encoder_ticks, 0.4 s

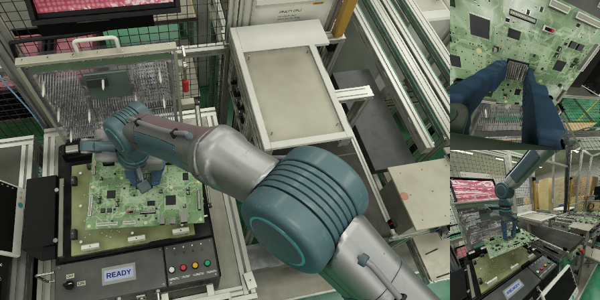R joints -37 63 62 3 47 42, 618 460 1033, 8 11 -99, 11 99 12, 33. Torso joints 395. Camera 219 367 1841, 47 -14 -87, -19 -98 5
1624,2770,2753,2082,2582,2526,33,395

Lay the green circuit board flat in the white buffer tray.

1669,2621,2967,2056,2525,2666,1,395
